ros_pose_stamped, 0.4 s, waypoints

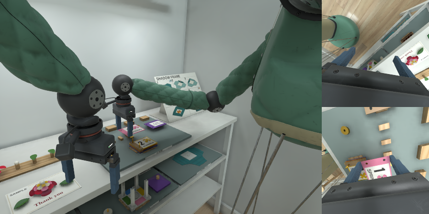R 674 52 78, 0 0 -100, 99 -17 0, 80. L 432 374 136, 0 -1 -100, 93 36 0, 110. Base. Camera 93 570 442, 56 -77 -31, -80 -60 3
right_pose: {position: {x: 0.6739, y: 0.0525, z: 0.0780}, orientation: {x: 0.764, y: 0.645, z: 0.001, w: 0.001}}
right_gripper: {position: 0.0797}
left_pose: {position: {x: 0.4322, y: 0.3744, z: 0.1361}, orientation: {x: 0.564, y: 0.825, z: -0.002, w: 0.003}}
left_gripper: {position: 0.1100}
base: {forward: 0.0000, left: 0.0000, turn_left: 0.000}

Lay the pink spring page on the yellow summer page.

right_pose: {position: {x: 0.6007, y: 0.0567, z: 0.0743}, orientation: {x: 0.764, y: 0.645, z: -0.003, w: 0.000}}
right_gripper: {position: 0.0736}
left_pose: {position: {x: 0.4319, y: 0.3741, z: 0.1363}, orientation: {x: 0.565, y: 0.825, z: -0.001, w: 0.003}}
